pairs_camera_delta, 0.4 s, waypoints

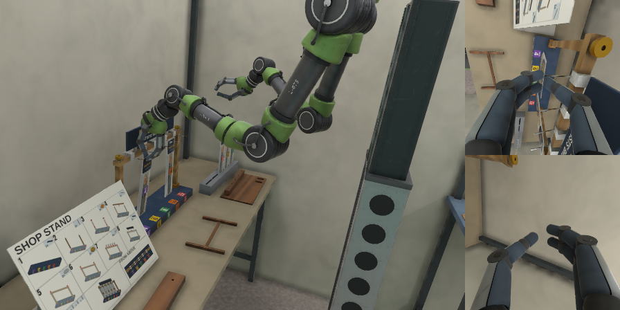R -60 -292 1602, -96 13 26, -26 -80 -54, 13, tips 0 -16 146, 12 15 147, -12 15 147. L -290 0 1219, -24 91 33, -94 -30 18, 0, tips 0 8 146, 12 -6 147, -12 -7 146. Base. Camera 794, 10 -93 -36

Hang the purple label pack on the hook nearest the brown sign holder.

R: position x=+0 y=+1 z=-1 rotation rx=+0.4 ry=-0.1 rz=-0.2 grip=+1 thumb thumb_x=+0 thumb_y=+0 thumb_z=+0 index index_x=+0 index_y=+1 index_z=+0 middle middle_x=+0 middle_y=+0 middle_z=-1 | L: position x=-4 y=+1 z=-4 rotation rx=+0.8 ry=-0.4 rz=+3.0 thumb thumb_x=+0 thumb_y=-8 thumb_z=-3 index index_x=+0 index_y=+7 index_z=-3 middle middle_x=+0 middle_y=+5 middle_z=-2 | base forward=+0 left=-1 turn_left=+0.0
